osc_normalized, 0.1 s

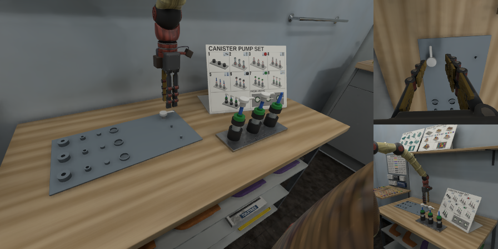R 736 65 97, 0 0 -100, -98 -21 0, 46. Base. Camera 156 201 397, 76 -29 -57, -32 -95 6

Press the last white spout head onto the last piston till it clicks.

[0.014, 0.023, -0.041, 0.000, 0.000, 0.000, 0.30, 0.000, 0.000, 0.000]
